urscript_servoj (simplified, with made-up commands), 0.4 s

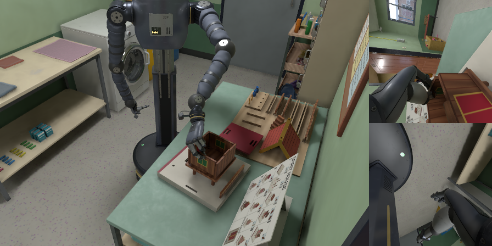R joints -6 14 -99 25 -83 32 -102, -157 -172 558, -63 68 -39, -27 -65 -71, 96, tips 15 -12 123, 21 106 124, 4 106 125, -13 107 122, -28 104 102. L joints 79 17 -109 50 -149 32 -148, 794 173 1005, 45 46 -76, -79 60 -10, 3, tips 15 -37 125, 24 -54 126, 6 -56 125, -10 -43 56, -22 -42 51. Torso joints 843. Base. Camera 1608 60 1821, -78 4 -62, 4 100 1
right: servoj([-0.1050, 0.2366, -1.7319, 0.4436, -1.4558, 0.5509, -1.7800])
right: rq_move(0)
right: set_thumb([0.015, -0.012, 0.123])
right: set_index([0.021, 0.106, 0.124])
right: set_middle([0.004, 0.106, 0.125])
right: set_ring([-0.013, 0.107, 0.122])
right: set_little([-0.028, 0.104, 0.102])
left: servoj([1.3765, 0.2882, -1.8940, 0.8811, -2.5953, 0.5632, -2.5909])
left: rq_move(246)
left: set_thumb([0.015, -0.037, 0.125])
left: set_index([0.024, -0.054, 0.126])
left: set_middle([0.006, -0.056, 0.125])
left: set_ring([-0.010, -0.043, 0.056])
left: set_little([-0.022, -0.042, 0.051])
set_torso([0.843])
set_base([0.000, 0.000, 0.0000])

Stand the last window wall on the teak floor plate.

right: servoj([-0.1022, 0.2400, -1.7358, 0.4520, -1.4595, 0.5523, -1.7707])
left: servoj([1.3535, 0.2652, -1.9019, 0.8302, -2.5899, 0.5312, -2.6033])
left: rq_move(255)
left: set_thumb([0.018, -0.050, 0.121])
left: set_index([0.022, -0.047, 0.124])
left: set_middle([0.006, -0.052, 0.123])
left: set_ring([-0.011, -0.042, 0.056])
left: set_little([-0.021, -0.042, 0.051])
set_base([0.000, 0.000, 0.0003])
